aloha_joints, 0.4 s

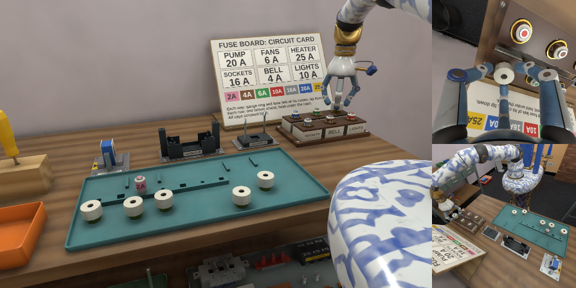R joints 11 69 -22 43 22 71 -110, 666 -206 82, 0 1 -100, 12 99 1, 45, tips 0 -31 147, 26 15 147, -26 15 147. Torso joints 579. Base. Camera -110 384 371, 88 -21 -43, -24 -97 -4
[0.198, 1.206, -0.377, 0.749, 0.379, 1.241, -1.925, 0.32, 0.000, -0.031, 0.147, 0.026, 0.015, 0.147, -0.026, 0.015, 0.147, 0.579, 0.000, 0.000, 0.000]

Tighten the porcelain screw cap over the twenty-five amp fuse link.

[0.234, 1.199, -0.278, 0.740, 0.283, 1.237, -2.421, 0.14, 0.000, -0.022, 0.147, 0.020, 0.011, 0.147, -0.018, 0.010, 0.147, 0.579, 0.000, 0.000, 0.000]
